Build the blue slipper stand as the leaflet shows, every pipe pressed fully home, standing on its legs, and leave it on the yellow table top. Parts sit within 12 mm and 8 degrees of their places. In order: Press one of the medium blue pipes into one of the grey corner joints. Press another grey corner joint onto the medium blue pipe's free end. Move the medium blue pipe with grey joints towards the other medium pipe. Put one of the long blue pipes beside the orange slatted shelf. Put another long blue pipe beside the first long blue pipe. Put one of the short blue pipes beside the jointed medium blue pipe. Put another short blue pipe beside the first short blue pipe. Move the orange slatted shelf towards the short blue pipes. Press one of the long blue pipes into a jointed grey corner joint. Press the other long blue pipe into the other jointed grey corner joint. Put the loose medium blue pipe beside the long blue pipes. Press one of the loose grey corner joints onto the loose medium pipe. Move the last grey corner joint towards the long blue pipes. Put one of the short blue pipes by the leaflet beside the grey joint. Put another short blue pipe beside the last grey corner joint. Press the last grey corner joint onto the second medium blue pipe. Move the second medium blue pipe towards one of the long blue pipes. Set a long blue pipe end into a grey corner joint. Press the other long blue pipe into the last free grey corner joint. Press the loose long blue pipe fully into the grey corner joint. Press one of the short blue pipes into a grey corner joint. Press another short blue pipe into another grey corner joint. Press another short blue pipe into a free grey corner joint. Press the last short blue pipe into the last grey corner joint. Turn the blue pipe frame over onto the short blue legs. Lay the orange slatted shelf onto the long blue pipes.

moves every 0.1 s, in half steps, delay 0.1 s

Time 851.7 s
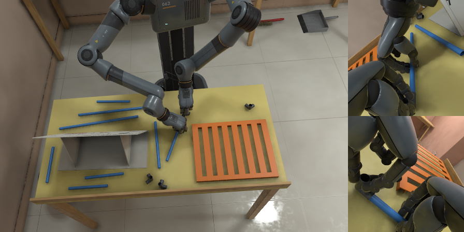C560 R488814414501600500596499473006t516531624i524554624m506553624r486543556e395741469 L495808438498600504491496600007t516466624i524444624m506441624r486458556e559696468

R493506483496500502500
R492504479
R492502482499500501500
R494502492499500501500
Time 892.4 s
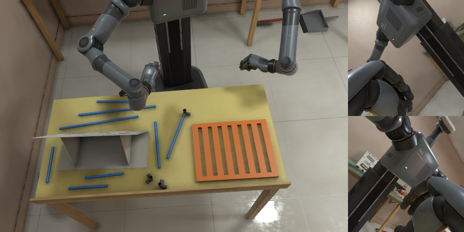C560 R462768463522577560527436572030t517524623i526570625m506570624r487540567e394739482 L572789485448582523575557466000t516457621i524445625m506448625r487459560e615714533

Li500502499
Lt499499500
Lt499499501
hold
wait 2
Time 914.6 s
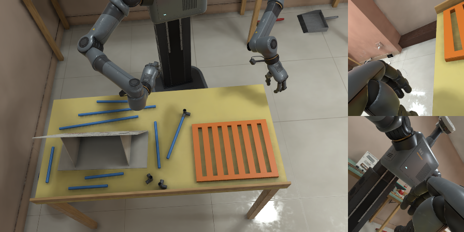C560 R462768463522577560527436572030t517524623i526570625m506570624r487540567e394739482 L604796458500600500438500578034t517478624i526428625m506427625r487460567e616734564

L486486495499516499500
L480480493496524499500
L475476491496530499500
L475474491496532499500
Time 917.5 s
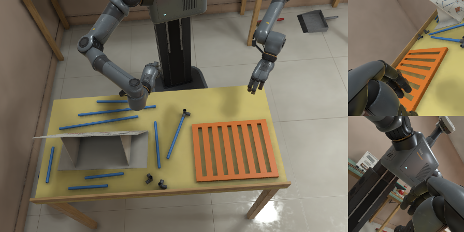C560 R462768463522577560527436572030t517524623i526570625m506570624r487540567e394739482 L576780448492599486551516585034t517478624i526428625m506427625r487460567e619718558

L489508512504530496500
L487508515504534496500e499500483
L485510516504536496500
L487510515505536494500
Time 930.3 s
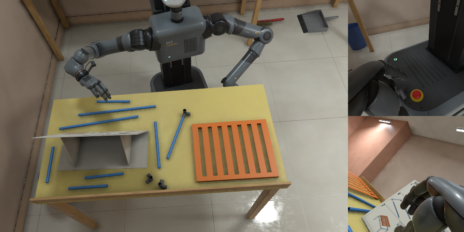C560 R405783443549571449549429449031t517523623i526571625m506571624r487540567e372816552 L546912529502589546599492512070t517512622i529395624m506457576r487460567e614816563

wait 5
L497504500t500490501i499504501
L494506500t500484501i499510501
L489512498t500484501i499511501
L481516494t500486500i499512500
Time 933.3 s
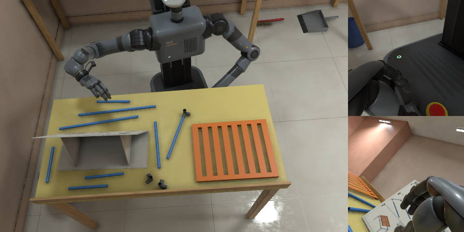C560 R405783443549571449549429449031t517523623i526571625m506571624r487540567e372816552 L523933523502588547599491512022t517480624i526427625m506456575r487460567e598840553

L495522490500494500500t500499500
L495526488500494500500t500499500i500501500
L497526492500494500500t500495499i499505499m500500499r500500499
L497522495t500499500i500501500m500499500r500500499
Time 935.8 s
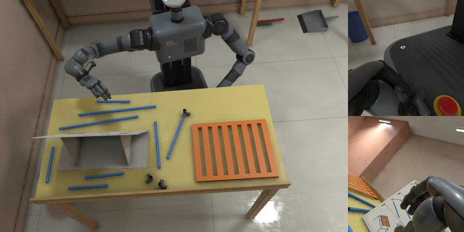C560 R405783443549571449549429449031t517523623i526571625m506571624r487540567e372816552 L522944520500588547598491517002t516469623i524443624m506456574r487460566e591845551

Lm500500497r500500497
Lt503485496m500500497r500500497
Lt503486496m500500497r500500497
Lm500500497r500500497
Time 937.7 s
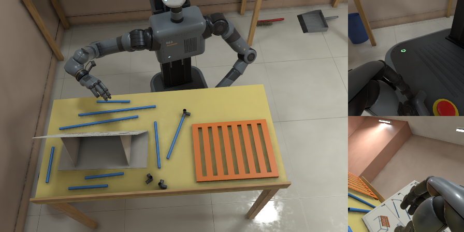C560 R405782443549571449549429449031t517523623i526571625m506571624r487540567e372814551 L521939520500588547598491517002t515468623i524444624m506455563r487458557e594842552

R500468500e501466501 L500468500e499466499
R500462500e500462500 L500462500e500462500
R500454500e499456499 L500454500t505486495r500499499e501456501
R500448500e498454496 L500448500e506454503
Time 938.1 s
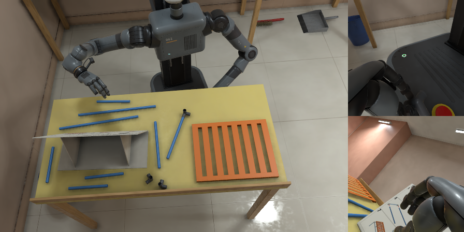C560 R405774443549571449549429449031t517523623i526571625m506571624r487540567e372806551 L522932520500588547598491517002t515468623i524444624m506455563r487458557e594834551

R500448500e498456496 L500450500e504454501
R500456500e500458500 L500456500e500458500
R500458500e500458500 L500456500e500458500
R500460500e500460503 L500460500e500458500
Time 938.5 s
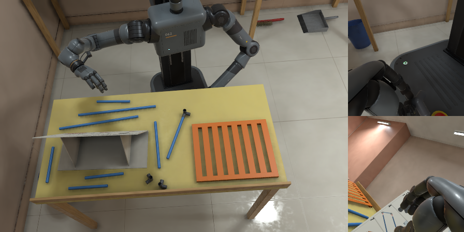C560 R405763443549571449549429449031t517523623i526571625m506571624r487540567e371796551 L521921520500588547598491517002t516468623i524443624m506455563r486457556e595824552

R500460500e501460501 L501460501e500460500
R500458500e500458500 L500458500e500458500
R500458500e501458501 L500460500e500458500
R500458500e500458500 L500458500e500458500
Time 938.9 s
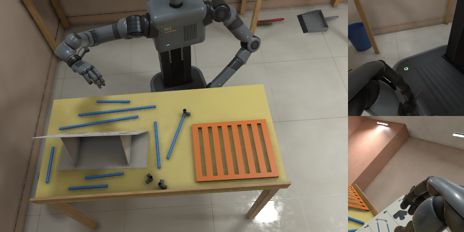C560 R405754443549571449549429449031t517523623i526571625m506571624r487540567e371787551 L522912520500588547598491517002t516468623i524443624m506455563r486457556e595815552

R500460500e501460501 L500458500e500458500
R501458501e500458500 L500458500e500458500
R501458501e501458501 L500460500e500458500
R500456500e500458500 L500456500e500458500
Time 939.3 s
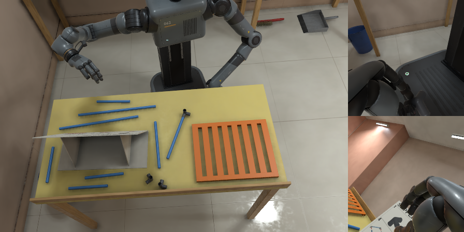C560 R405745443549571449549429449031t517523623i526571625m506571624r487540567e371778551 L521903520500588547598491517002t516468623i524443624m506455563r486457556e595806552

R500458500e500458500 L500458500e500458500
R500458500e500458500 L500458500e500458500
R500460500e501458501 L500460500e500458500
R500458500e500458500 L500458500e500458500
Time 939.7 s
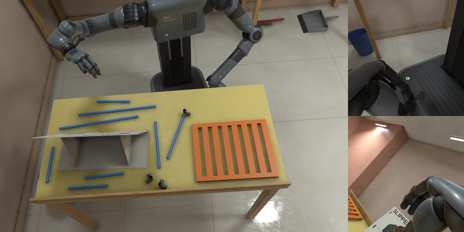C560 R405736443549571449549429449031t517523623i526571625m506571624r487540567e371769551 L521894520500588547598491517002t516468623i524443624m506455563r486457556e595797552

R500458500e500458500 L500458500e500458500
R500456500e500458500 L500458500e500458500
R500458500e500458500 L500458500e500458500
R500460500e501460501 L500460500e500460500
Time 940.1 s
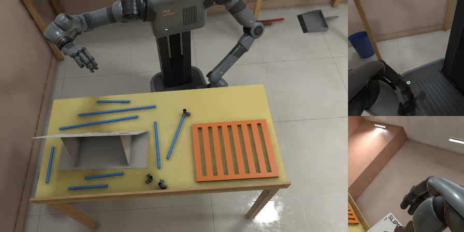C560 R405727443549571449549429449031t517523623i526571625m506571624r487540567e371760551 L522885520500588547598491517002t516468623i524443624m506455563r486457556e595788552

R500460500e501460501 L500460500e500460500
R500460500e501460501 L500460500e500458500
R500458500e501460501 L500458500e500458500
R500456500e500458500 L500456500e500458500
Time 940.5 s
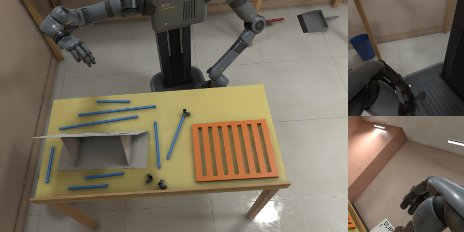C560 R405718443549571449549429449031t517523623i526571625m506571624r487540567e371751551 L522876520500588547598491517002t516468623i524443624m506455563r486457556e594779552

R500458500e500458500 L500458500e500458500
R500464500e502460504 L500464500e497460500
R501472501e503464505 L500472500e494464497
R501478501e502474504 L500478500e496474499
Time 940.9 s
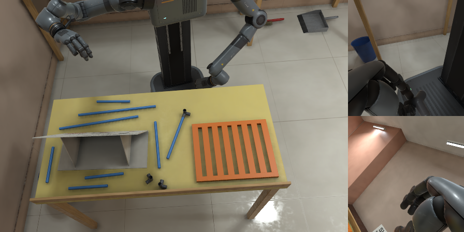C560 R405710443549571449549429449031t517523623i526571625m506571624r487540567e372742551 L522868520500588547598491517002t516468623i524443624m506455563r486457556e594770551

R500488500e501486501 L500488500e499486499
hold
L500498500
R500498500
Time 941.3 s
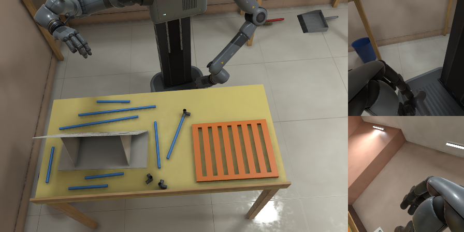C560 R405708443549571449549429449031t517523623i526571625m506571624r487540567e372741552 L521866520500588547598491517002t516468623i524443624m506455563r486457556e594769551

hold
hold
L502488504
L505472507
L508450512497500500500
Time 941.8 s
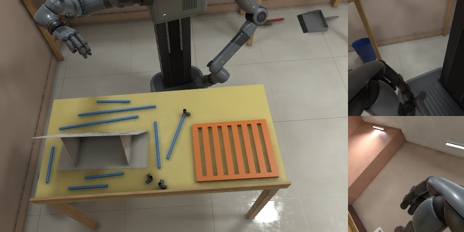C560 R405708443549571449549429449031t517523623i526571625m506571624r487540567e372741552 L522863521500588547598491517002t516468623i524443624m506455563r486457556e595767552

L512430516
L513412522496500502500
L514400523496500502500
L514394526497500500500
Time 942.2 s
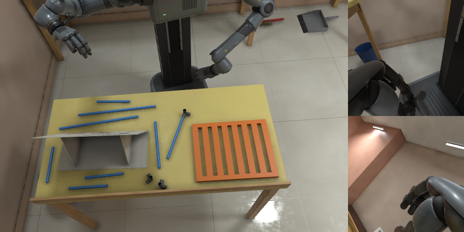C560 R405708443549571449549429449031t517523623i526571625m506571624r487540567e372741552 L525845525499590543598493518002t516468623i524443624m506455563r486457556e605757559

L516396525497500500500
L516404515493500502500
L516414501489500501500
L516432476480500501500
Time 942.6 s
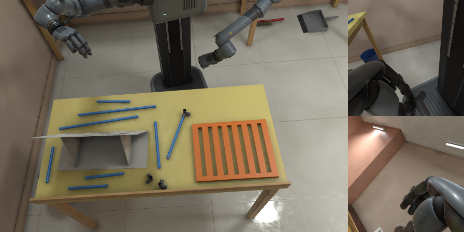C560 R405708443549571449549429449031t517523623i526571625m506571624r487540567e372741552 L528824528499593537598494518002t516468623i524443624m506455563r486457556e614742565

L516448452473500503500
L516462434468500503500
L516470425465500503500
L515474423465500503500
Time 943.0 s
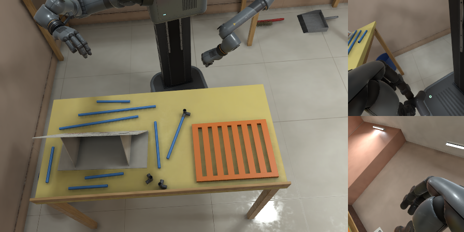C560 R405708443549571449549429449031t517523623i526571625m506571624r487540567e372741552 L531815514497599515598500519002t517468623i524443624m506455563r486457556e616735566

L517476421463500502500
L515476420463498502500
L515476420462498504500
L517478421462500504500
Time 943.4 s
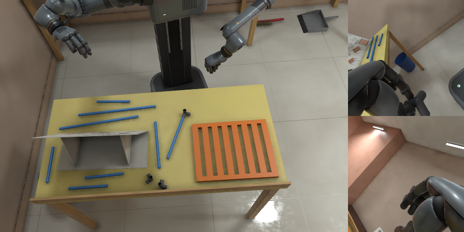C560 R405708443549571449549429449031t517523623i526571625m506571624r487540567e372741552 L534810496495599488598507519002t517468623i524443624m506455563r486457556e617733566

L517478421460500502500
L514478421460498502500
L514478421462498504500
L515478423462500504500
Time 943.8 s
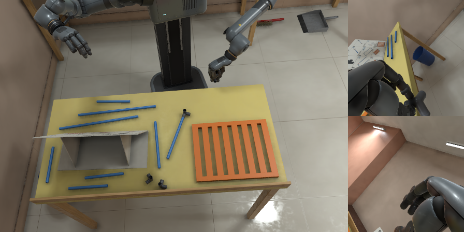C560 R405708443549571449549429449031t517523623i526571625m506571624r487540567e372741552 L538805478493592461598515516002t517468623i524443624m506455563r486457556e616735565

L517478421463500502500
L515478420462498501500t505486496
L515480420460498502500
L515482423462500504500
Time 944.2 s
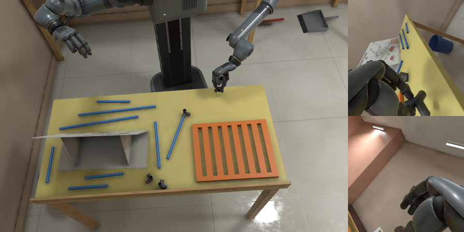C560 R405708443549571449549429449031t517523623i526571625m506571624r487540567e372741552 L541800460492577437597520512002t517468623i524444624m506455563r486457556e615739562

L514484424465500503500
L512494436469498502500
L510506453477498501500
L506518473486500501500t503486496i499513495
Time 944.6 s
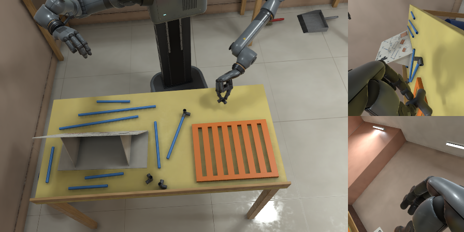C560 R405708443549571449549429449031t517523623i526571625m506571624r487540567e372741552 L544798445491561421597524507000t520462621i524450622m506455563r486457556e614741555

L502526486492500500500t499492498
L501524496t497505502i500494503m500501512r500503511
L500516500t498501502i500498503
hold
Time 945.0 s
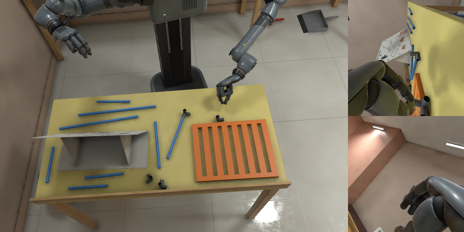C560 R405708443549571449549429449031t517523623i526571625m506571624r487540567e372741552 L544803443491558419597524506000t517464623i524447625m506457572r487460564e613742552

Lt500497501i500503500
Lt500496500
Lt500495500
Lt500495498i499506498m500500499r500500499
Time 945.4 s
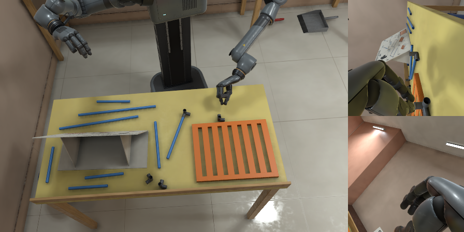C560 R405708443549571449549429449031t517523623i526571625m506571624r487540567e372741552 L544803443491558419597524506000t517461624i524448625m506456575r487460567e613742552

R498500496 L500498500t501490496i499512495m500500497r500500497
R496498486 L500492503t500494498i499508497
R493494469 L500482506t501497499i500504499m500500497r500500497
R487490448501502501500 L502470510501502499500m500500497r500500497
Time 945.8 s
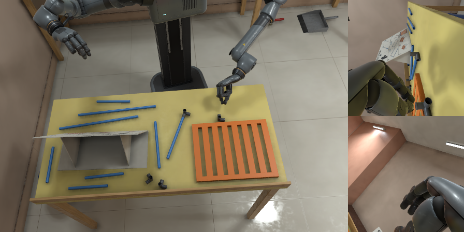C560 R404707440549571449549429449031t517523623i526571625m506571624r487540567e371739549 L544801444491558419597524506000t516460623i524450625m506456572r487460564e613742553

R482486430 L499462510503504500500t501498499i500502499
R480486418e482454439 L497464506507508498500t501505500i501494501m500500501r500500501
R478486413500502500500e485450439 L497472503510512498500t501514500i502483502m500500504r500500504
R482488425500504500500 L497482497511514499500t501517500i502480500m500500505r500500505
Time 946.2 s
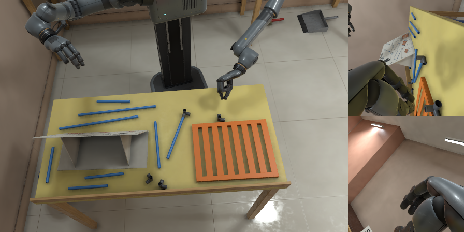C560 R400704423548572450549430448031t517523623i526571625m506571624r487540567e367730536 L543794446487562422597523502000t517465623i524444626m506456572r487460564e617727548

R484488437 L503488494513512498500r500500503
R487488445 L504492496511512497500
R487488440500502503500 L500494497514516496500
R483488420501502501500e505442440 L497494495520522496500
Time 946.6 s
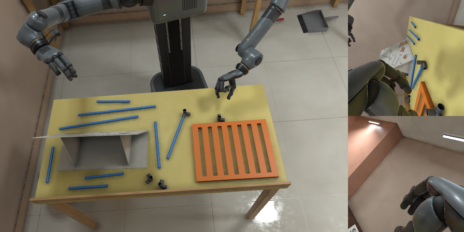C560 R397702410547572449549431447031t517523623i526571625m506571624r487540567e367723525 L543792445481568430598521494019t517478623i526429625m506456575r487460567e615709535

R481486408501504501500 L498496490521524495500
R481488413501504501500 L501498490521524495500
R485490427501504501500 L498498493520520496500e463460445
R488490438504508501500 L498494493520520496500e466474454
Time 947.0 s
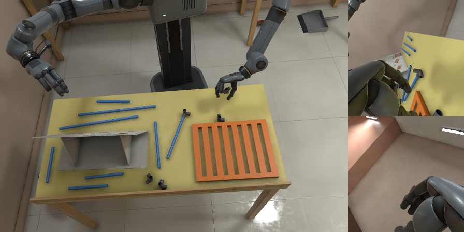C560 R393699392545574450549433445031t517523623i526571625m506571624r487540567e370709510 L543792444473578444596520481019t517478623i526429625m506456575r487460567e608697521

R491492444509514502500 L498494493521524495500
R496498451514520505500 L498494490522526493500e457484449
R501504460519524506500 L495496488524526494500e459500450
R503508470522526506500 L495496490524526494500e461508454
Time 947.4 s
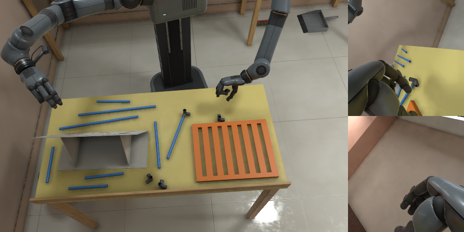C560 R390699382536580453542440432031t517523623i526571625m506571624r487540567e374703503 L542791442468587463592520467019t517478623i526429625m506456575r487460567e599694510

R504508477522528506500 L497494492524526494500e461514457
R506508478522528506500 L497494492524526494500e461524457
R506510476523528507500 L495496490524526494500e461532460
R507512474524528506500 L495498488524526494500e455536460
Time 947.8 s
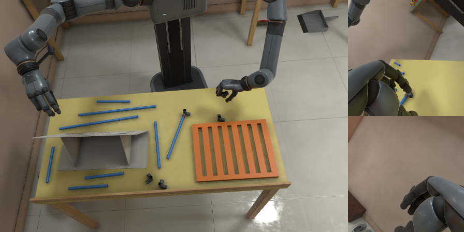C560 R390701378523589461529455415031t517523623i526571625m506571624r487540567e376701499 L542790441467593485585523453019t517478623i526429625m506456575r487460567e591698501

R504510474522528506500 L495496488524526494500e452544460
R504510474522528506500 L494496489524526494500e451552465
R503508476523528507500 L495496490522524493500e450560466
R503508476523528507500 L495496490521524495500e442566469
